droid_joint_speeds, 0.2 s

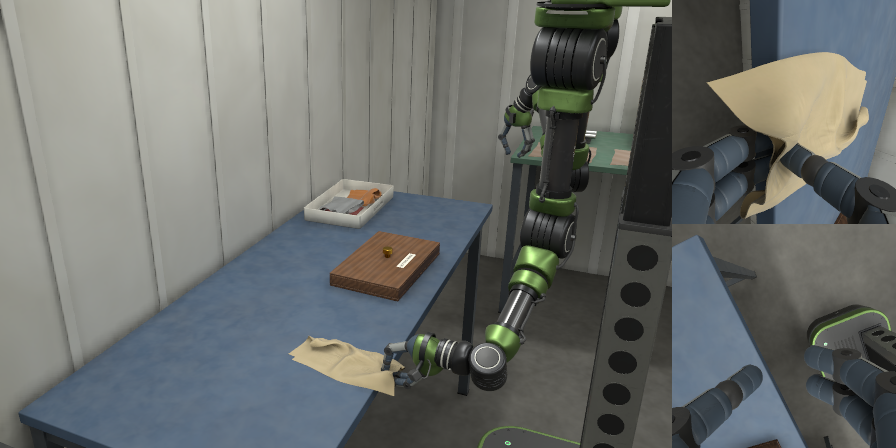R joints 64 -3 135 28 -102 147, 278 -509 1129, -1 0 -100, -95 30 1, 30, tips 0 -24 146, 12 23 147, -12 23 147. L joints 79 -7 70 94 -85 63, 353 471 874, 78 -7 -62, 62 -5 78, 0, tips 0 5 142, 12 -9 145, -12 -8 145. Torso joints 783. Base. Camera -38 1556 1690, 40 -84 -38, -91 -42 -1

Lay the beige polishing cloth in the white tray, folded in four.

[0.00, 0.00, 0.00, 0.00, 0.00, 0.00, 0.76, 0.000, 0.000, 0.000, 0.000, 0.000, 0.000, 0.000, 0.000, 0.000, -0.02, -0.03, 0.08, -0.03, 0.03, 0.05, 1.00, 0.000, -0.020, -0.011, 0.000, 0.016, -0.005, 0.000, 0.021, -0.010, 0.000, 0.000, 0.000, 0.00]
